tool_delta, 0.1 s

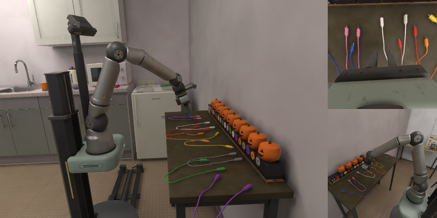R 138 345 1147, 35 94 3, 9 0 -100, 25. Base. Camera 418, -1 26 97, 100 5 0

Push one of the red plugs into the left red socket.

R500551505505500487500
